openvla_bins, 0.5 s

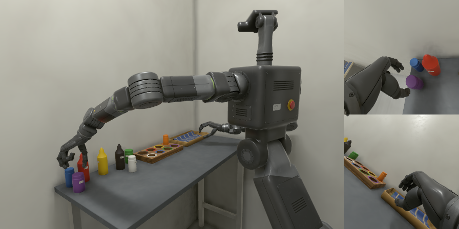R 208 131 1425, -73 62 28, -64 -77 2, 31, tips 15 24 124, 21 70 125, 4 70 125, -12 71 122, -28 73 109. L -402 209 868, 3 99 15, 100 -3 0, 58, tips 15 -10 124, 24 -83 125, 7 -83 125, -10 -40 65, -21 -39 60. Base. Camera 448, -3 -99 -16

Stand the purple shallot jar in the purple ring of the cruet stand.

128 128 128 128 128 128 83 128 128 128 128 128 128 128 128 128 128 128 128 128 128 128 130 144 131 128 128 128 155 128 128 128 128 128 128 128 128 128 128 128 128 128 128 128 128 128 128
